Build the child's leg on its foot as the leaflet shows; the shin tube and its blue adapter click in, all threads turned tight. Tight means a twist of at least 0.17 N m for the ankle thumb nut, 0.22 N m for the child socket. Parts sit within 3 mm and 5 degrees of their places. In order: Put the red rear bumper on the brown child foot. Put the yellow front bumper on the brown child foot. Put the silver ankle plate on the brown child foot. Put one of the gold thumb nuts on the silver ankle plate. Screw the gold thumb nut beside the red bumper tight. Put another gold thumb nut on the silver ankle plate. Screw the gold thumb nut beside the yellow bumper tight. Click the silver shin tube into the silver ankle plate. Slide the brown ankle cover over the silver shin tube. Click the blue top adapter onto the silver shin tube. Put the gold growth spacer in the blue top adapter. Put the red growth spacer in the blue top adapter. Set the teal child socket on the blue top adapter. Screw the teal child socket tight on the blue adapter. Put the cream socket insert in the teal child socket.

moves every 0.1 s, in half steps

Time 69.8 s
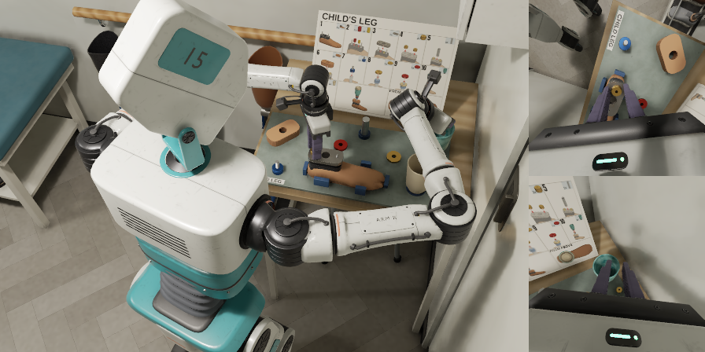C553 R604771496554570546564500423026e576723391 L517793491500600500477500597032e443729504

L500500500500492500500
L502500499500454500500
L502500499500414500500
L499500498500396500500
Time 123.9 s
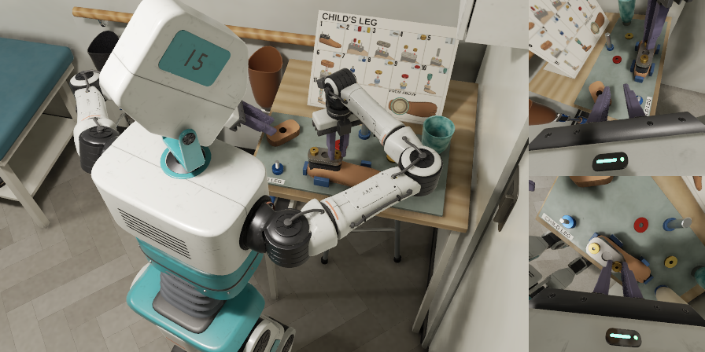C553 R532793487500600500595500530022e567726421 L488785510569571512516500401032e367744514

R500500500500608500500
R500500500500606500500
R500500500500608500500
R500500500499608498500
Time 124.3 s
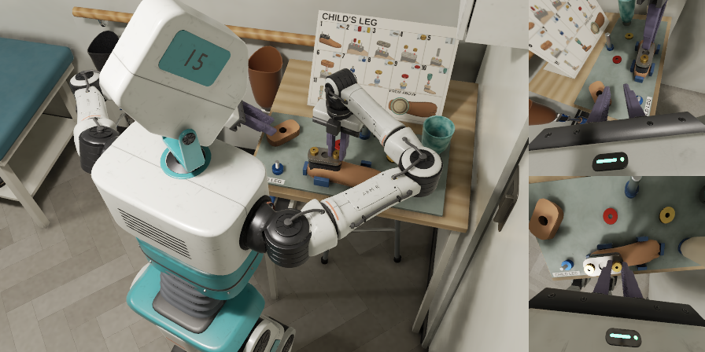C553 R532793487500600500582500442022e567726421 L488785510569571512516500401032e367744514

R500500500499608498500
R500500500500608500500e502494499
R500500500500608500500
R500500500499608498500
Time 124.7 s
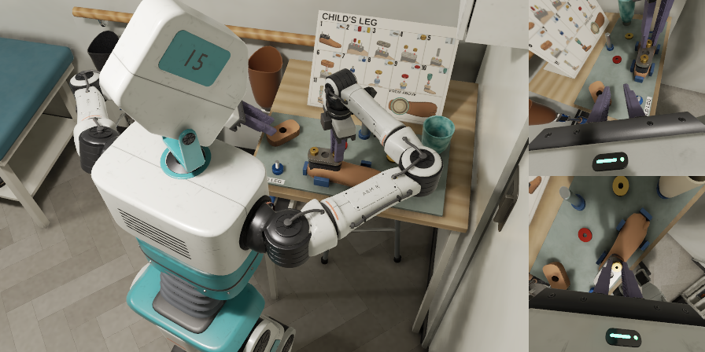C553 R532793487500600500513500401022e567726421 L488785510569571512516500401032e367744514

R500500500499608498500
R500500500500600500500
R500500500500562500500
hold
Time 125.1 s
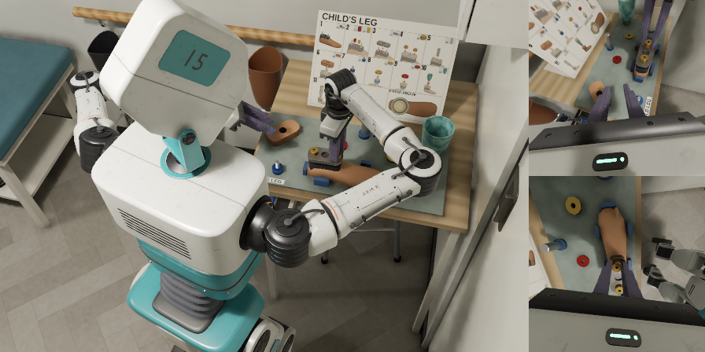C553 R532793487500600500449500414022e567726421 L488785510569571512516500401032e367744514

hold
R498500501500500500500
hold
R500500500500500500510
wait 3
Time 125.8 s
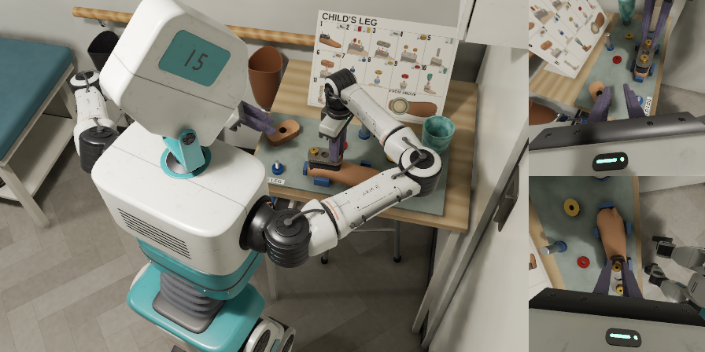C553 R532793487500600500447500415023e567726421 L488785510569571512516500401032e367744514

hold
hold
R500500500500492500500
R500500500500454500500
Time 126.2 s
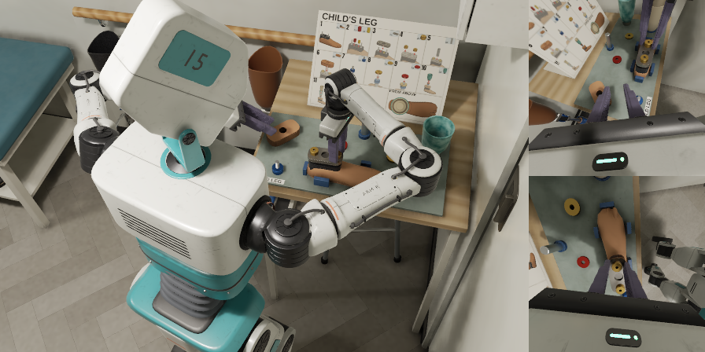C553 R532793487500600500449500414032e567726421 L488785510569571512516500401032e367744514

R500500500500414500500
R500500500500396500500
R500500500500394500500
R500500500500392500500e502494499
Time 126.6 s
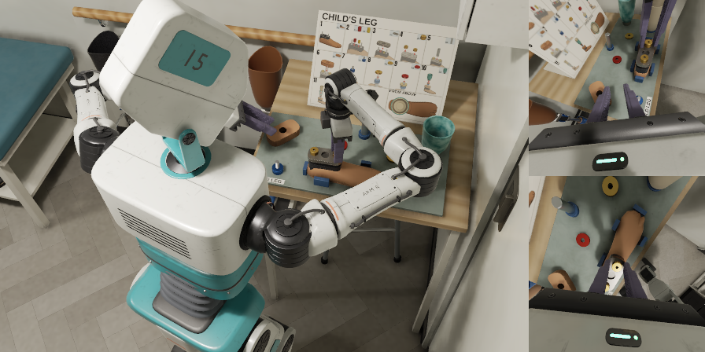C553 R532793487500600500519500402032e567726421 L488785510569571512516500401032e367744514

R500500500500392500500
R500500500500392500500
R500500500500392500500
R500500500500392500500
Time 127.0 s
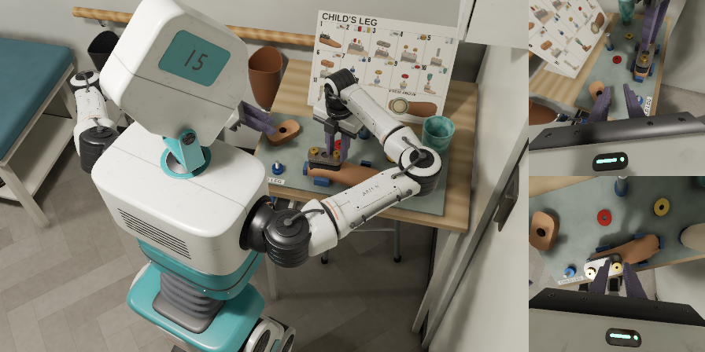C553 R532793487500600500585500448032e567726421 L488785510569571512516500401032e367744514

R500500500500392500500
R500500500500392500500
R500500500500394500500
R500500500498394501500
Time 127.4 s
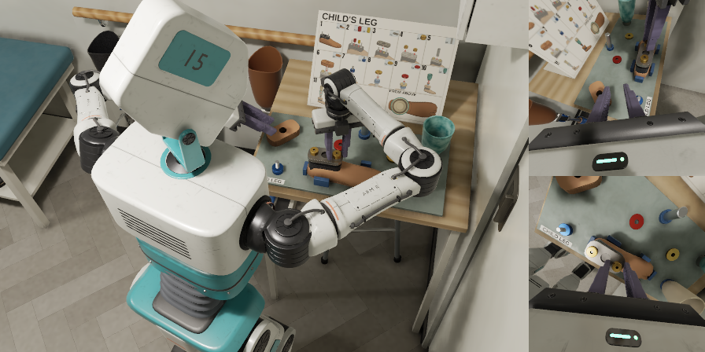C553 R532793487500600500596500526032e567726421 L488785510569571512516500401032e367744514

R500500500498392501500e502494499
R500500500500392500500
R500500500500392500500
R500500500500392500500
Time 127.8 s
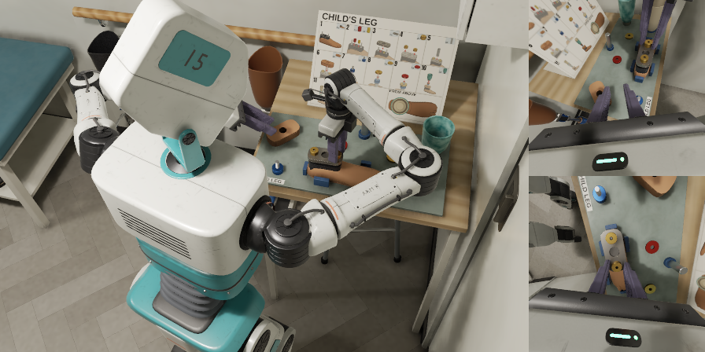C553 R532793487500600500546500589032e567726421 L488785510569571512516500401032e367744514

R500500500500392500500
R500500500500392500500
R500500500498392501500
R500500500498394501500
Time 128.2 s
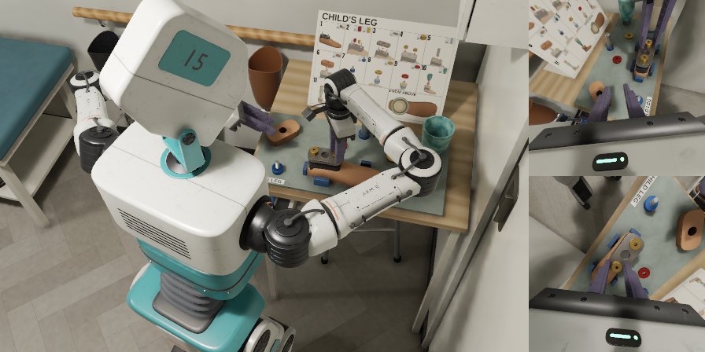C553 R532793487500600500476500597032e567726421 L488785510569571512516500401032e367744514

R500500500500394500500
R500500500500392500500e502494499
R500500500500392500500
R500500500500392500500
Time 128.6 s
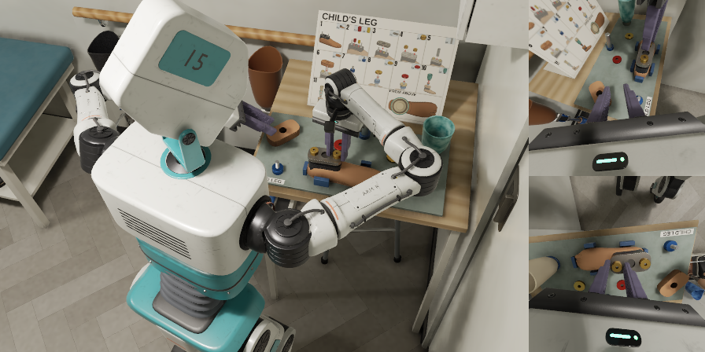C553 R532793487500600500413500549032e567726421 L488785510569571512516500401032e367744514

R500500500500400500500
R500500500500438500500
R500500500500478500500
hold
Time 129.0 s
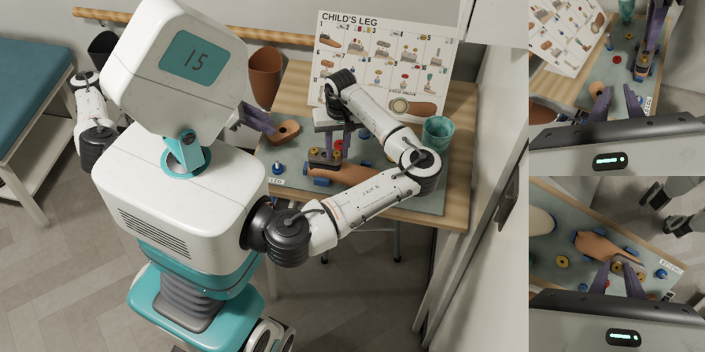C553 R532793487500600500400500492032e567726421 L488785510569571512516500401032e367744514

R500500500500500500486
hold
hold
hold
hold
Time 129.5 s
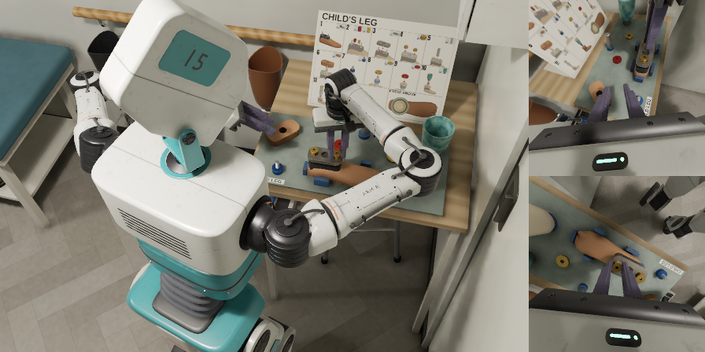C553 R532793487500600500400500492022e567726421 L488785510569571512516500401032e367744514

hold
R498500501500508500500
R498500501500546500494
R498500501500586500500
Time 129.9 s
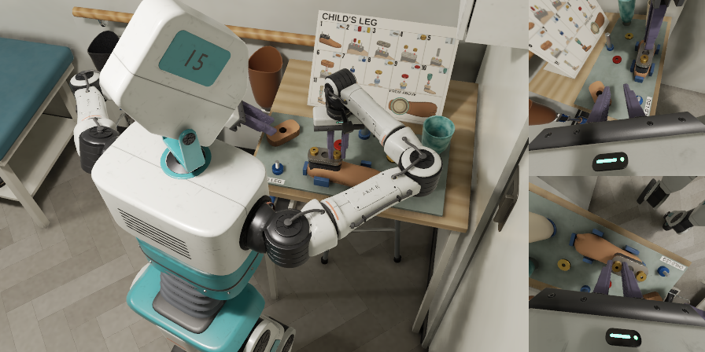C553 R532793487500600500400500507022e567726421 L488785510569571512516500401032e367744514

R500500500500604500500
R500500500500608500500e501494502
R500500500500608500500
R500500500500608500500
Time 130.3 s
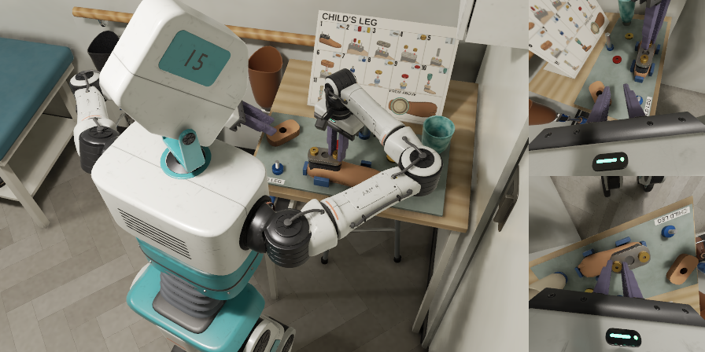C553 R532793487500600500436500577022e567726421 L488785510569571512516500401032e367744514

R500500500500608500500
R500500500500608500500
R500500500500608500500
R500500500500608500500
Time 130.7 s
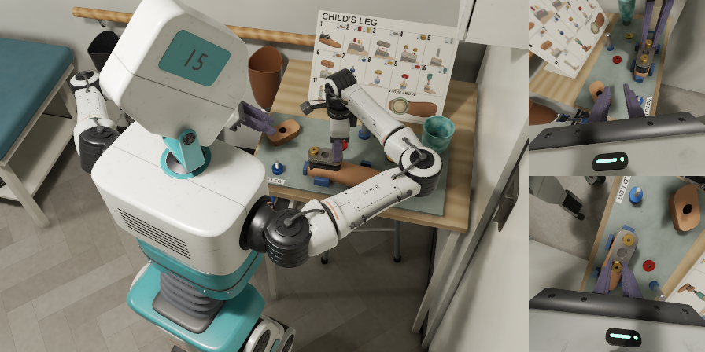C553 R532793487500600500513500599022e567726421 L488785510569571512516500401032e367744514

R500500500499608498500
R500500500499608498500
R500500500500608500500e501492502
R500500500500608500500
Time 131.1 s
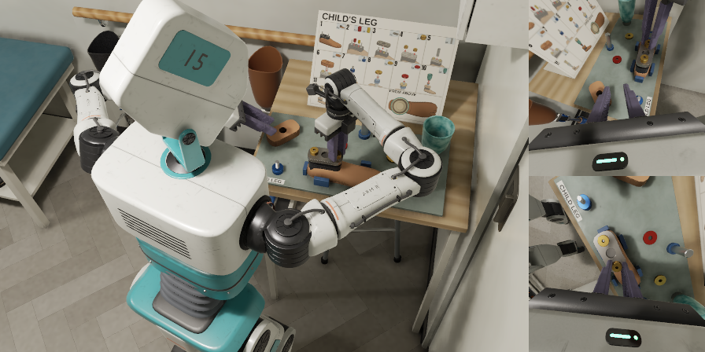C553 R532793487500600500582500558022e567726421 L488785510569571512516500401032e367744514

R500500500500608500500
R500500500500608500500
R500500500500606500500
R500500500500606500500
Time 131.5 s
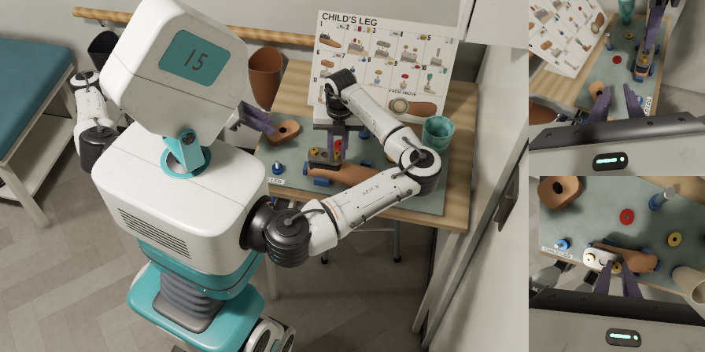C553 R532793487500600500598500480022e567726421 L488785510569571512516500401032e367744514

R500500500500608500500
R500500500500608500500
R500500500499608498500
R500500500499608498500
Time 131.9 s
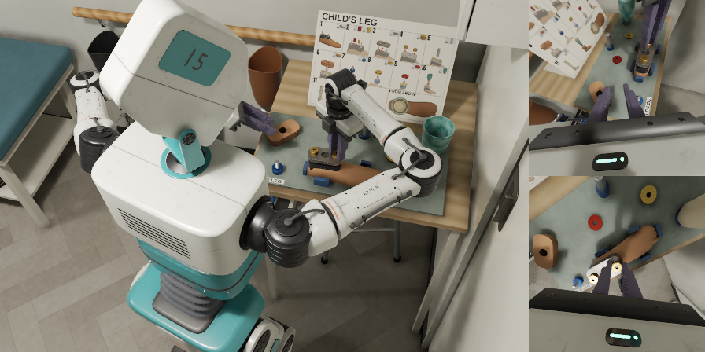C553 R532793487500600500552500415022e567727421 L488785510569571512516500401032e367744514

R500500500500608500500e500492503
R500500500500608500500
R500500500499608498500
R498500501499600498500
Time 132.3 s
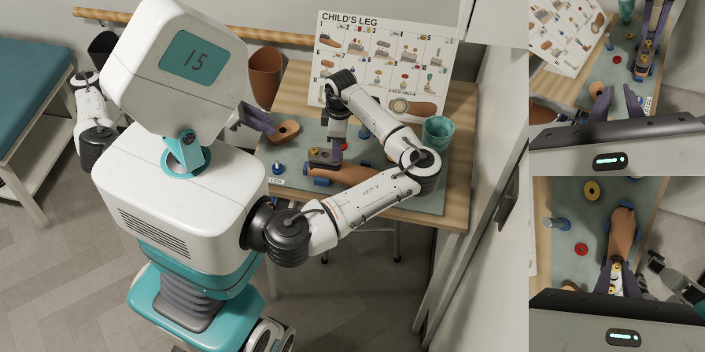C553 R532793487500600500473500404022e567726421 L488785510569571512516500401032e367744514

R498500501500562500500
R498500501500522500500
hold
hold
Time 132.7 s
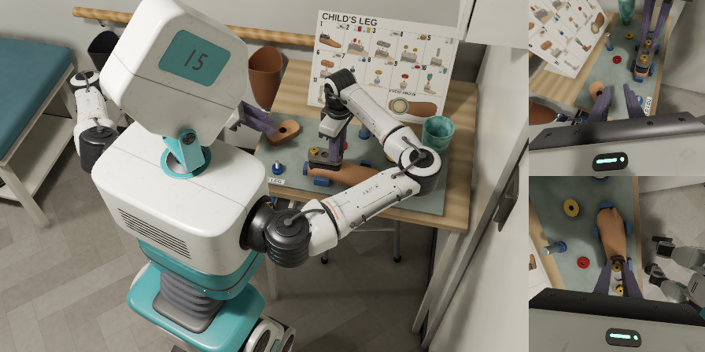C553 R532793487500600500447500415022e567726421 L488785510569571512516500401032e367744514

R500500500500500500510
hold
hold
hold
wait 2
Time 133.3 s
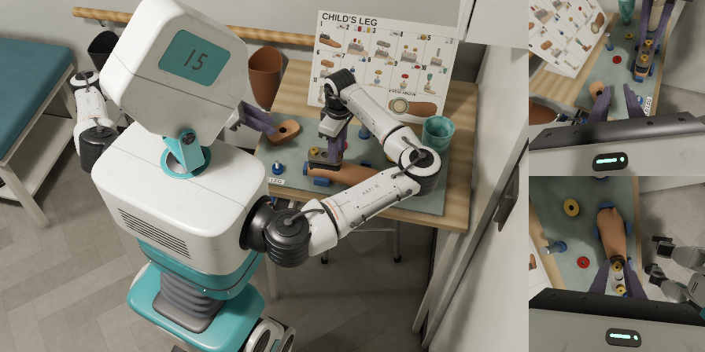C553 R532793487500600500447500415032e567726421 L488785510569571512516500401032e367744514

R500500500500492500500
R500500500500454500500
R500500500500416500500
R500500500500398500500
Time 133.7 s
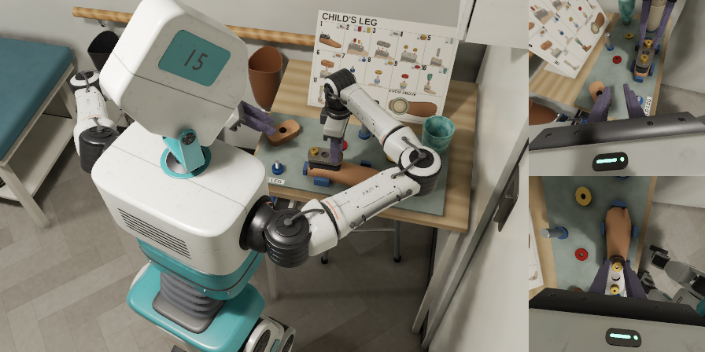C553 R532793487500600500478500402032e567726421 L488785510569571512516500401032e367744514

R500500500500394500500
R500500500500394500500
R500500500500396500500
R500500500500396500500
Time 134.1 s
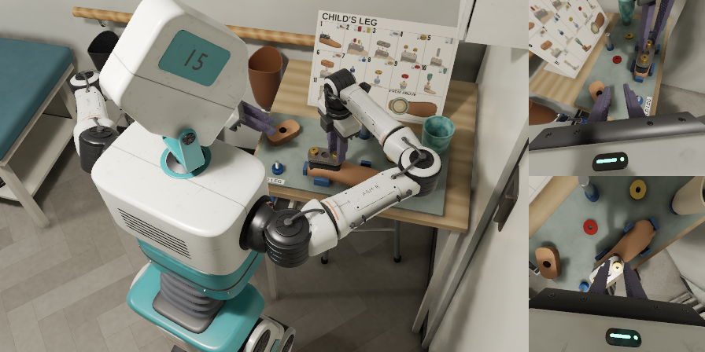C553 R532793488500600500555500416032e567726421 L488785510569571512516500401032e367744514

R500502500500394500500
R500502500498394501500e501492502
R500500500498394501500
R500498500500394500500
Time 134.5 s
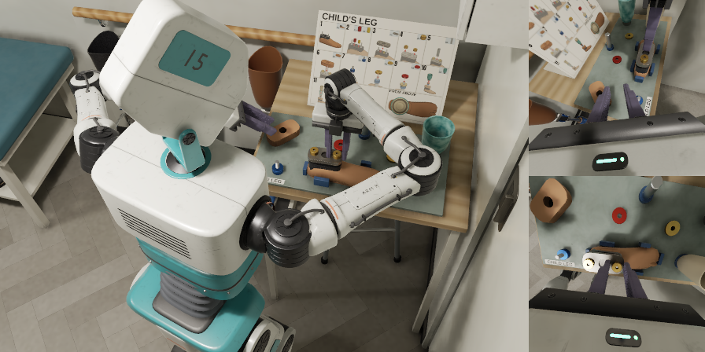C553 R532793488500600500598500482032e567725421 L488785510569571512516500401032e367744514

R499500498500394500500
R500500500500394500500
R500500500501396502500
R500500500498396501500
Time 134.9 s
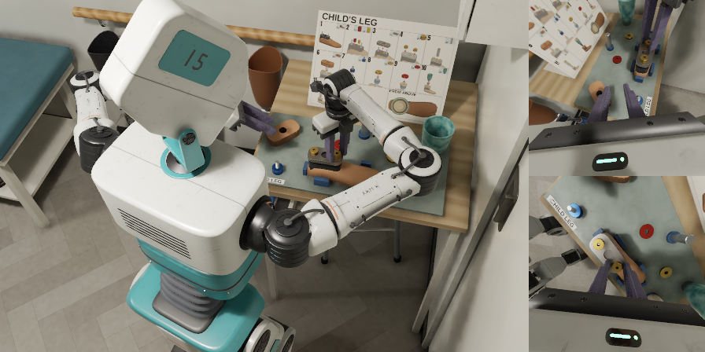C553 R532793487500600500581500558032e567726421 L488785510569571512516500401032e367744514

R500500500500394500500
R501500502500394500500
R500500500500394500500
R500500500500394500500
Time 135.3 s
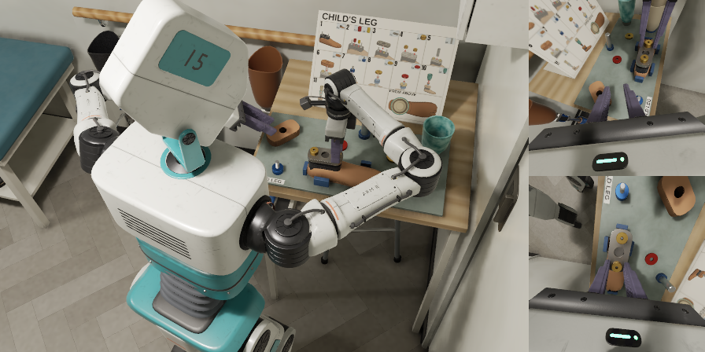C553 R532793487500600500524500597032e567726421 L488785510569571512516500401032e367744514

R500500500500394500500
R500500500500396500500e500492503
R500500500498396501500
R500500500500394500500
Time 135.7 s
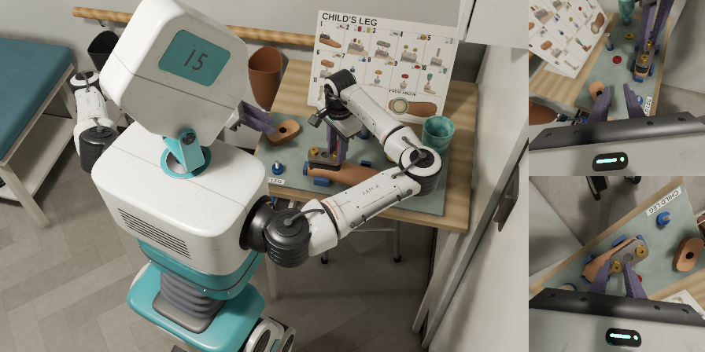C553 R532793488500600500439500579032e567726421 L488785510569571512516500401032e367744514

R500500500500402500500
R500500500500440500500
R500500500500478500500
hold
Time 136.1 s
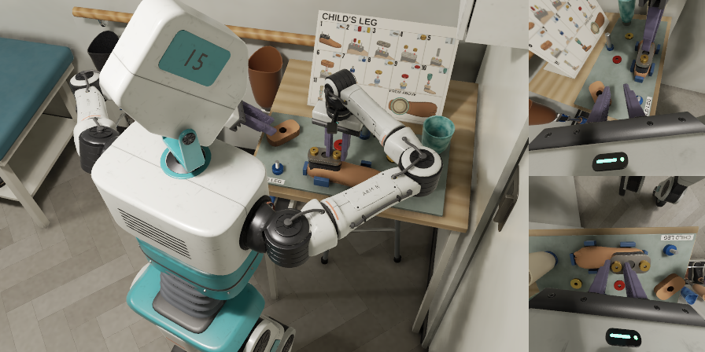C553 R532793487500600500409500542032e567726421 L488785510569571512516500401032e367744514

R500500500500500500483
hold
hold
hold
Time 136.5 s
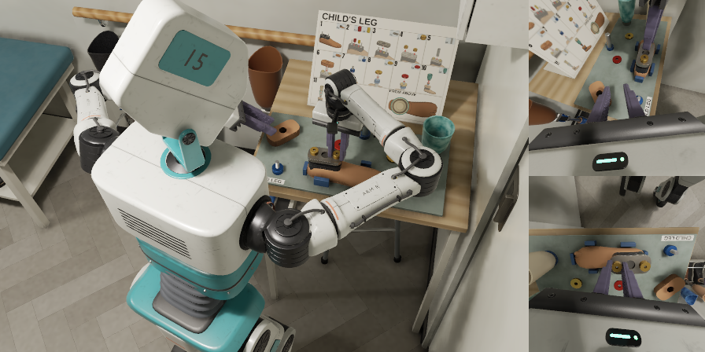C553 R532793487500600500409500542022e567726421 L488785510569571512516500401032e367744514

hold
hold
R500500500500508500500
R500500500500546500490
R500500500500586500500
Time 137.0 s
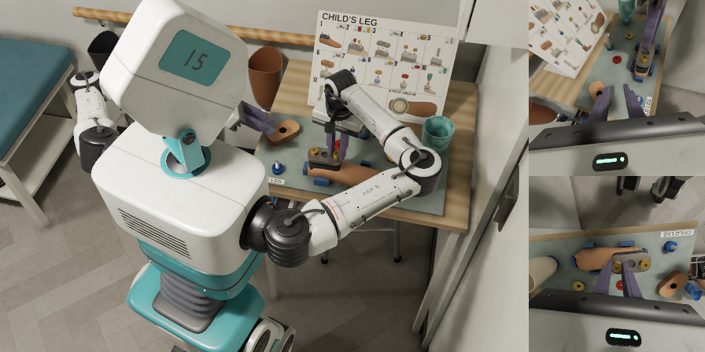C553 R532793487500600500416500555022e567726421 L488785510569571512516500401032e367744514

R500500500500602500500
R500500500500606500500
R500500500500606500500
R500500500500606500500e500492503
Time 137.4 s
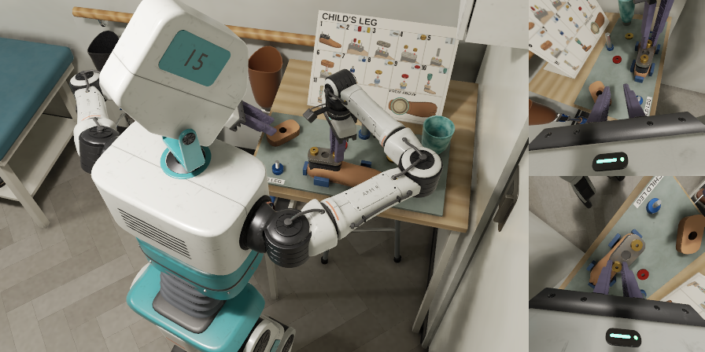C553 R532793487500600500480500598022e567727421 L488785510569571512516500401032e367744514

R500500500500606500500
R500500500500606500500
R500500500500606500500
R500500500500606500500
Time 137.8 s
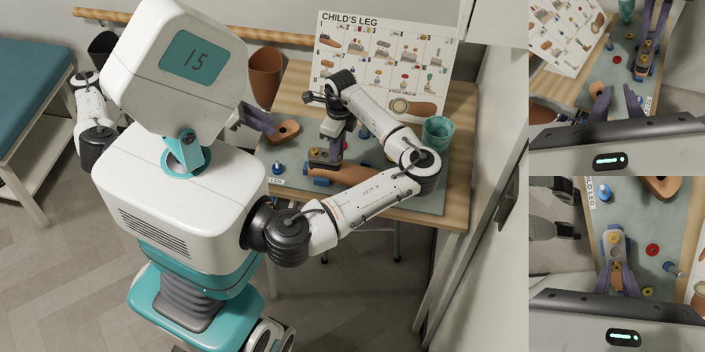C553 R532793487500600500549500587022e567726421 L488785510569571512516500401032e367744514

R500500500500606500500
R500500500500606500500
R500500500500606500500
R500500500500606500500
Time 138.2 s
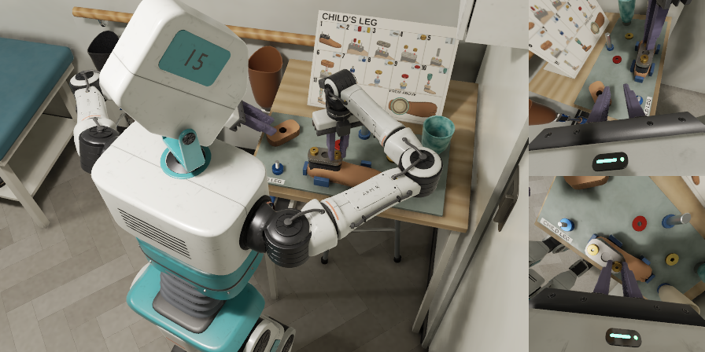C553 R532793487500600500599500515022e567727421 L488785510569571512516500401032e367744514

R500500500500606500500e500492503
R500500500500600500500
R500500500500562500500
R500500500500522500500
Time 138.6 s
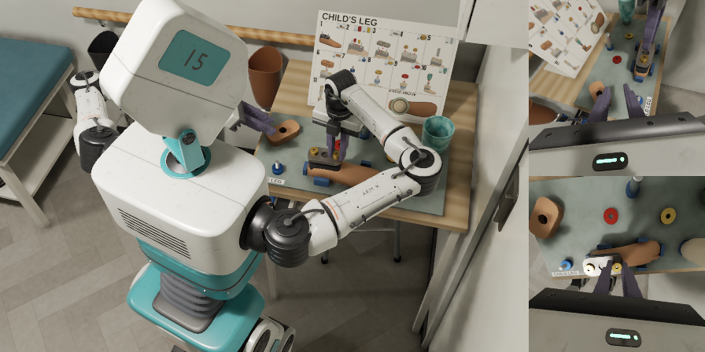C553 R532793487500600500587500451022e567726421 L488785510569571512516500401032e367744514

hold
hold
R500500500500518500500
R500500500500536500500
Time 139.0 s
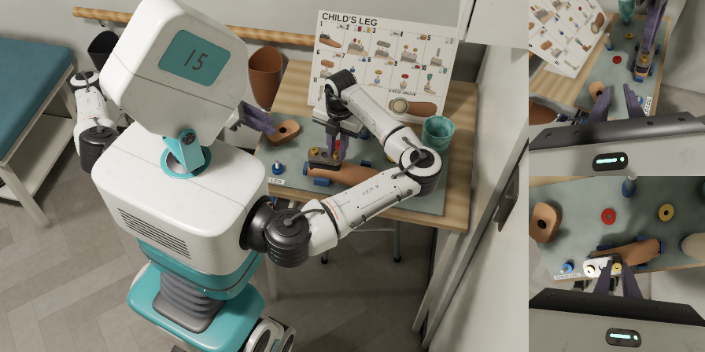C553 R532793487500600500583500444022e567726421 L488785510569571512516500401032e367744514

R500500500500544500500
R500500500500544500500
R500500500500544500500
R500500500500544500500
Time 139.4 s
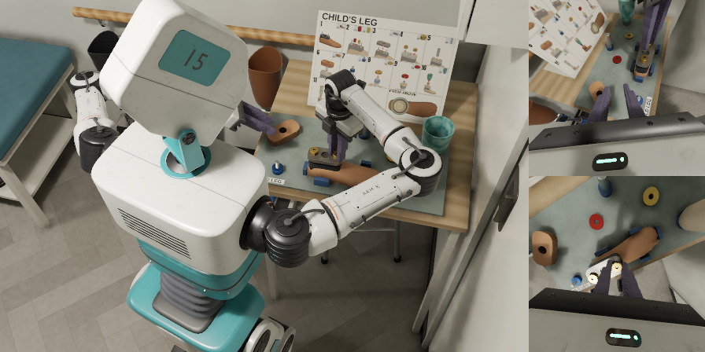C553 R532793487500600500560500420022e567726421 L488785510569571512516500401032e367744514

R498500501500546500500
R498500501500544500500
R500500500500498500500
hold
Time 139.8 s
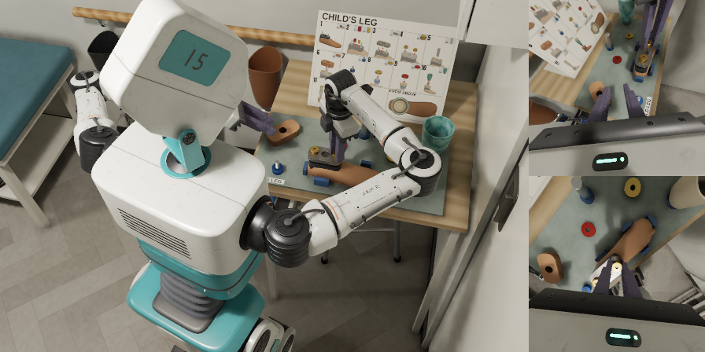C553 R532793487500600500544500410022e567726421 L488785510569571512516500401032e367744514

hold
hold
hold
R500500500500516500500
R500500500500534500500
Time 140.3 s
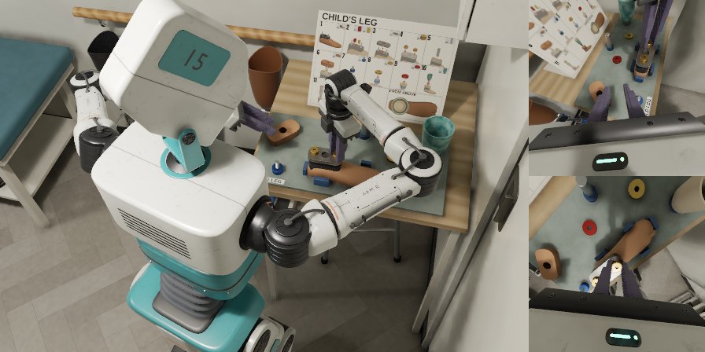C553 R532793487500600500542500409022e567726421 L488785510569571512516500401032e367744514

R500500500500542500500
R500500500500542500500
R500500500500532500500
R502500499500522500500
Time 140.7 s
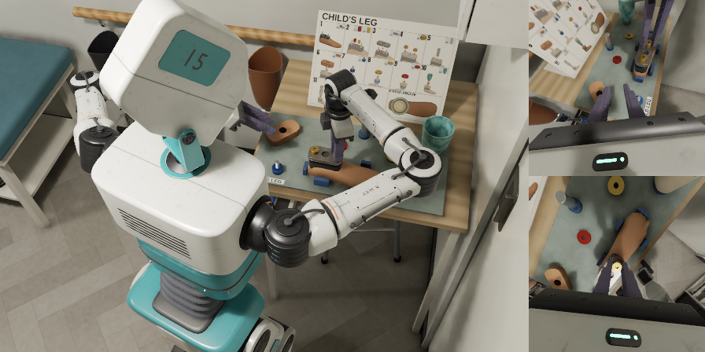C553 R532793487500600500515500401021e567727421 L488785510569571512516500401032e367744514

R502500499500516500500
R500500500500514500500
R500500500500514500500
R500500500500516500504
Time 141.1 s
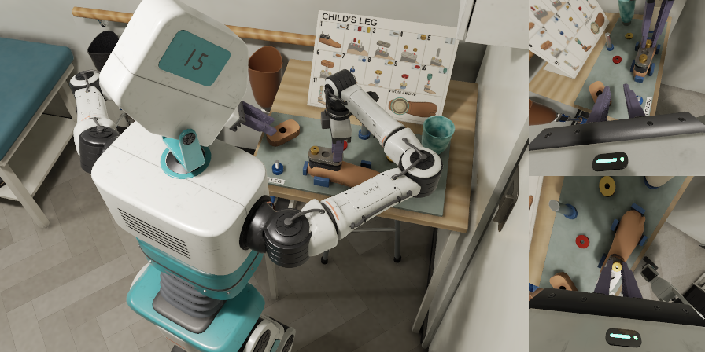C553 R532793487500600500504500400020e567727421 L488785510569571512516500401032e367744514

R500500500500498500500
hold
hold
R500500500500498500500
hold
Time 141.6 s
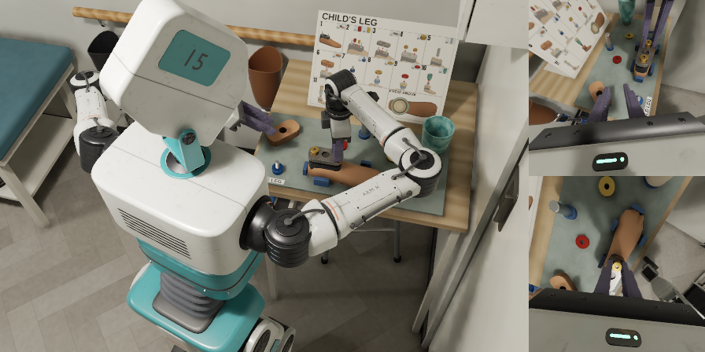C553 R532793487500600500504500400020e567727421 L488785510569571512516500401032e367744514

R500500500500502500500
R500500500500520500500
R500500500500538500500
R500500500500546500500
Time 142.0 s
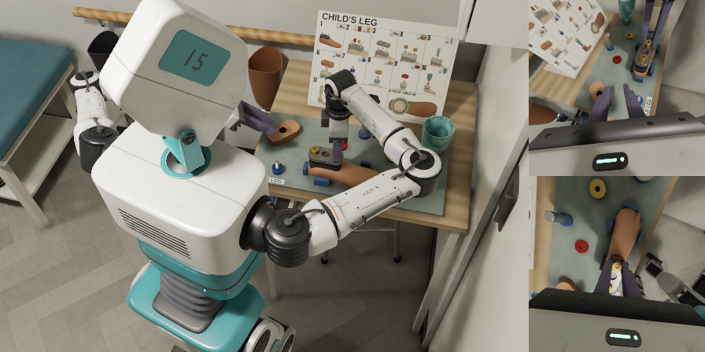C553 R532793488500600500491500400021e567727421 L488785510569571512516500401032e367744514

R500500500500498500500
hold
hold
hold
hold
